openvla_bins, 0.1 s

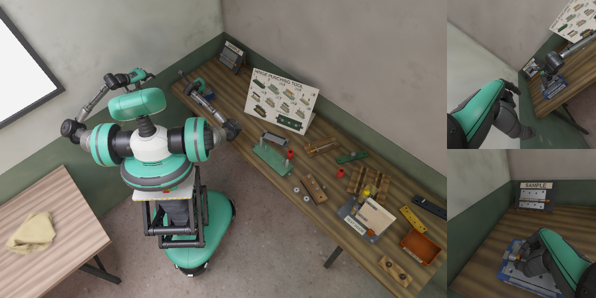R -177 -389 1872, -34 5 94, 77 -56 30, 5, tips 16 33 124, 16 61 125, 7 45 64, -10 42 57, -22 41 52. L -403 -349 1623, 23 18 96, -69 73 3, 54, tips 15 1 124, 15 -93 125, 6 -44 74, -10 -40 66, -22 -39 59. Base. Camera 1402, -11 -53 -84

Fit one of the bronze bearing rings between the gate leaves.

128 129 129 128 128 128 0 128 128 128 128 128 128 128 128 128 128 128 128 128 128 128 128 128 128 128 128 128 144 128 128 128 128 128 128 128 128 128 128 128 128 128 128 128 128 128 128
